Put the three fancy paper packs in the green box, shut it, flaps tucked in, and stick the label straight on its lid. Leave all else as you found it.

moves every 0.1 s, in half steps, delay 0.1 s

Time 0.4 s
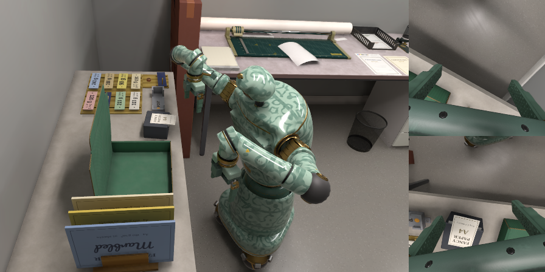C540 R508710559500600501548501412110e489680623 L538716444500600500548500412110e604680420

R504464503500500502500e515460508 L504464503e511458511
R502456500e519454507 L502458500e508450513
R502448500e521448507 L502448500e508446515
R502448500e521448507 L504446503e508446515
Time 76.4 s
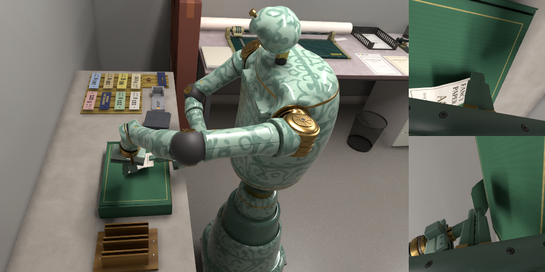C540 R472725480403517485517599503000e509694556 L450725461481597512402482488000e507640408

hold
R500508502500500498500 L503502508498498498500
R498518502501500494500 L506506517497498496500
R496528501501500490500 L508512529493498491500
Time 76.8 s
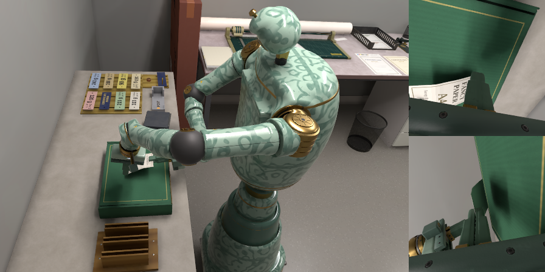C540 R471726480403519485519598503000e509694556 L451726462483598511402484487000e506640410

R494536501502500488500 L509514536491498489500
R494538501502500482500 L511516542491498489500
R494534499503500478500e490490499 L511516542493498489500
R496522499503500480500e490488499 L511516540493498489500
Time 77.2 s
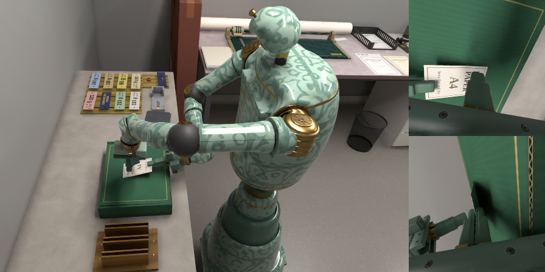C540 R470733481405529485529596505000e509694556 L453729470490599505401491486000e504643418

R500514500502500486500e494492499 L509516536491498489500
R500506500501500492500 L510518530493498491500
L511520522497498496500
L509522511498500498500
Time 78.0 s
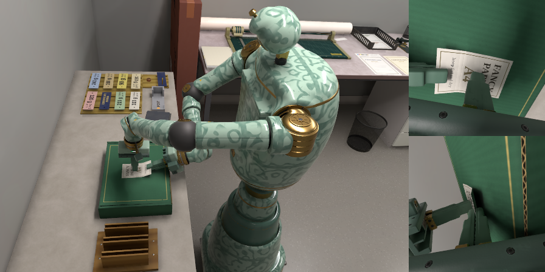C540 R470736480408538486537593506000e507692555 L456738478498600500401498485000e504651432

R500498500500500500510 L500510500
R500498500500500500508 L500508500
hold
L500508500
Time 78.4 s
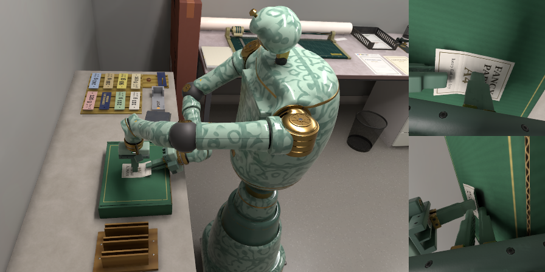C540 R470736480408538486537593506006e507692555 L456738478498600500401498485000e504652432

hold
hold
hold
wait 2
R508498503
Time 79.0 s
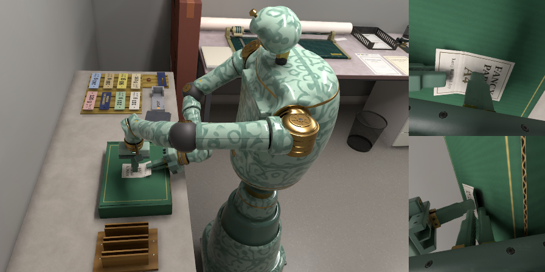C540 R470736480408538486537593506006e507692556 L456738478498600500401498485000e504652433

R518494504
R527490512500500502500
R530486520499500504510
R521484543499500504500
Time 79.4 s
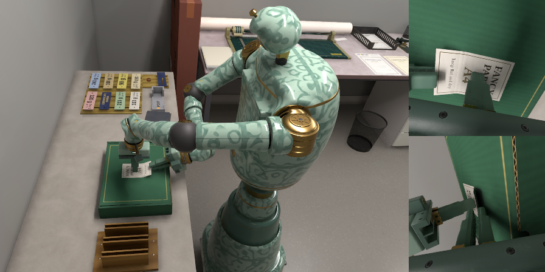C540 R474735482408537486536593506006e509695559 L456738478498600500401498485000e504652433

R508480564499500506518e502490559 L500506500
R500478575499500508500e499480568 L502500500
R498476576499502510509e503476571 L502494500500500500530
R500476579499502510500e507474571 L506486501
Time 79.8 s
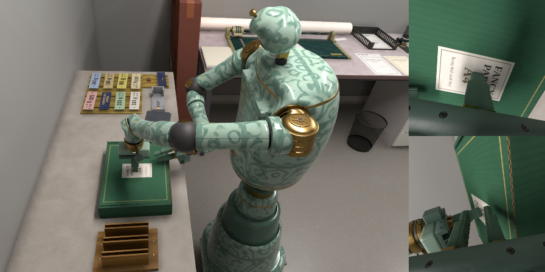C540 R476731494407533485533594505024e510692569 L456738478498600500401498485000e504652432

R502476579499500510508e509470572 L510480501500500500540
R502476581499500510500e511466572 L510484501500500500536
R500476579499500510508e513464568 L506492499
R500478579499500510500e517462567 L504498499
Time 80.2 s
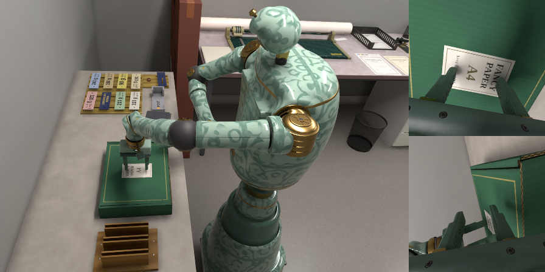C540 R476725513405526485526597504049e512684588 L458735478498600500401498485066e504649431

R500476579499500510511e522460565 L504500501
R500476577499502510500e524460562 L502506502
R501478573499502508500e525458556 L502514500
R501484555499500506500 L502520500
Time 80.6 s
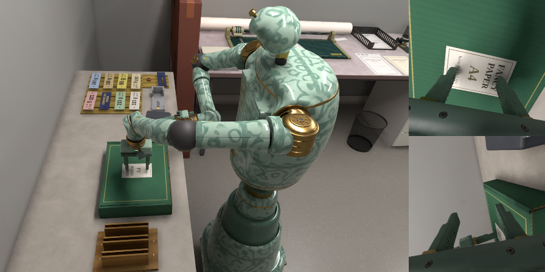C540 R476720530403519485519598503060e517675602 L458736478498600500401498485066e504650431

R502490533 L500522500
R500494514 L500514500
hold
hold
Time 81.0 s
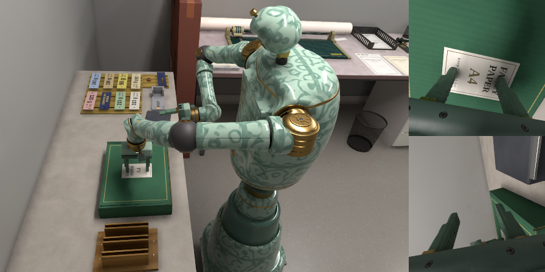C540 R476718536403518485517598502060e519672606 L458739478498600500401498485066e504651432

hold
hold
L500498498
L501482496
L504460482e497460473
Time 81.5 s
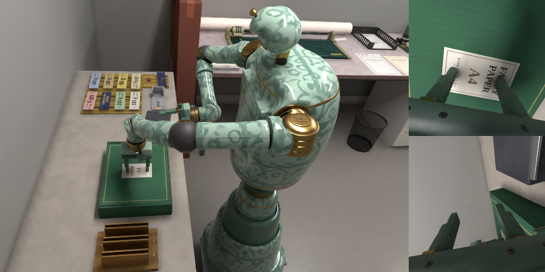C540 R476718536403518485518598502060e519672606 L458738478498600499401498485066e504651431

L511444465499500504512
L520444438499500506500
L525448417499500506508
L526450407499500506500
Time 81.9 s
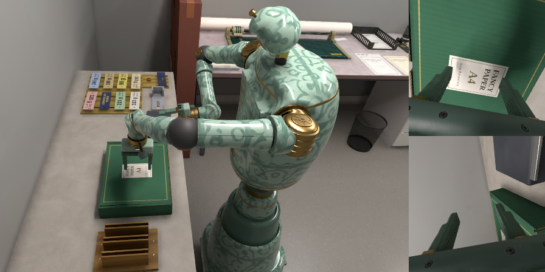C540 R476718536403518485517598502060e519672606 L461727468495600499401495485086e505637416

L526452409499500506504e530446411
R502500500 L524462424499500504500e529454431
L517474448499500504500e525472449
L508486471
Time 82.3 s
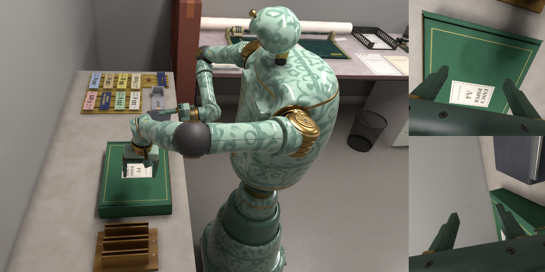C540 R476718536403518485517598503060e519672606 L465719453490600499402490485090e510629403

hold
L500498500
hold
hold
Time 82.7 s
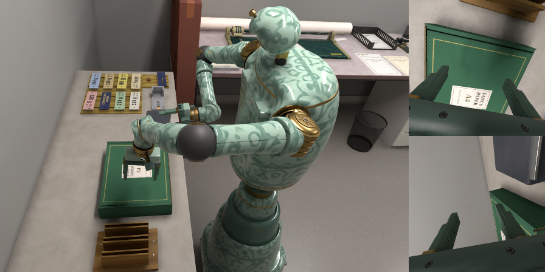C540 R476718536403518485518598502060e519672606 L466717449489599499402489485090e511628400

hold
hold
hold
hold
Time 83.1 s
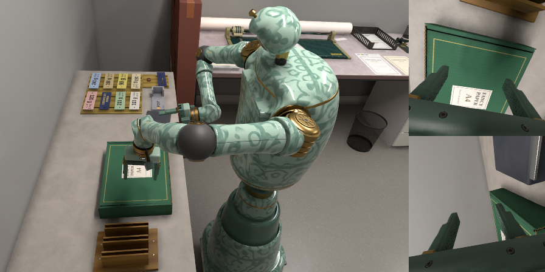C540 R476718536403518485518598502060e519672606 L466717449489599499402489485090e511628400

hold
hold
hold
hold
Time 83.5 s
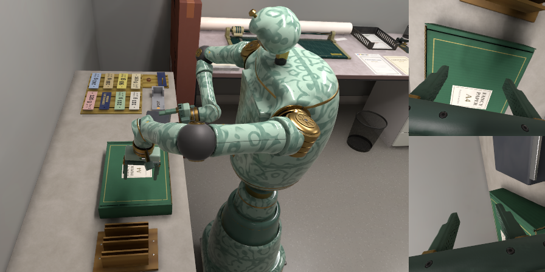C540 R476718536403518485518598502060e519672606 L466717449489599499402489485090e511628400

done
